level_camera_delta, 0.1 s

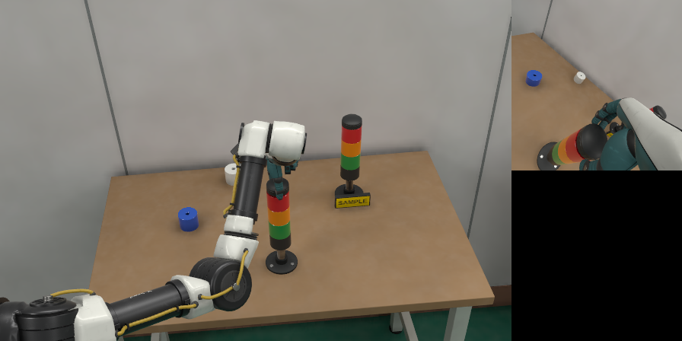R -7 935 1144, 0 100 0, -12 0 99, 55, tips 15 10 125, 24 80 126, 6 80 125, -10 40 66, -22 39 59. Base. Camera 2021, -4 61 79, 100 6 0

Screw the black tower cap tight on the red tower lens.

R500500502501494500494t500504500i500497500m500498500r500500499l500500500 B500500500
